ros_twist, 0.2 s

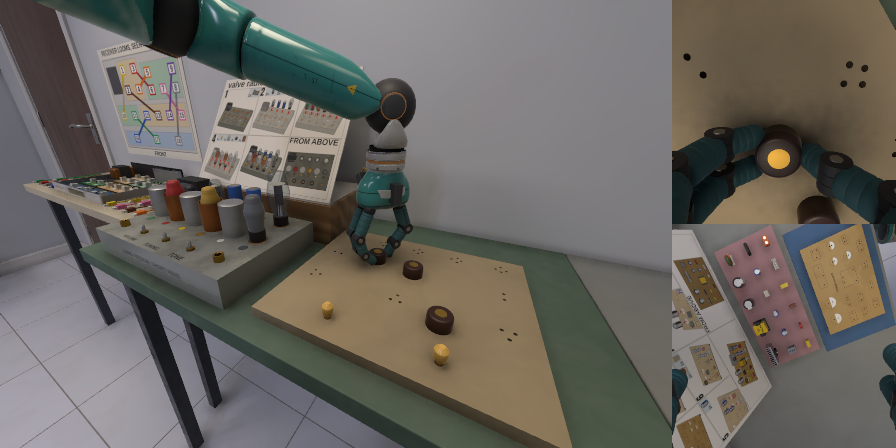R 297 -365 333, 0 1 -100, 0 100 1, 126, tips 0 -75 146, 12 74 147, -12 74 147. L 484 310 18, 1 0 -100, 93 -36 1, 21, tips 0 18 143, 12 -21 146, -12 -21 145. Base. Head 49 23. Camera 169 70 236, 61 69 -39, 75 -66 0

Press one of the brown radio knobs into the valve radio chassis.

right_twist: {linear: {x: 0.000, y: 0.000, z: 0.000}, angular: {x: 0.00, y: 0.00, z: 0.00}}
right_gripper: {position: 0.126}
right_thumb: {thumb_x: 0.000, thumb_y: 0.000, thumb_z: 0.000}
right_index: {index_x: 0.000, index_y: 0.000, index_z: 0.000}
right_middle: {middle_x: 0.000, middle_y: 0.000, middle_z: 0.000}
left_twist: {linear: {x: 0.000, y: 0.000, z: 0.000}, angular: {x: 0.00, y: 0.00, z: 0.00}}
left_gripper: {position: 0.007}
left_thumb: {thumb_x: 0.000, thumb_y: 0.000, thumb_z: 0.000}
left_index: {index_x: 0.000, index_y: 0.000, index_z: 0.000}
left_middle: {middle_x: 0.000, middle_y: 0.000, middle_z: 0.000}
cmd_vel: {linear: {x: 0.000, y: 0.000}, angular: {z: 0.00}}
head: {pan: 0.00, tilt: 0.00}
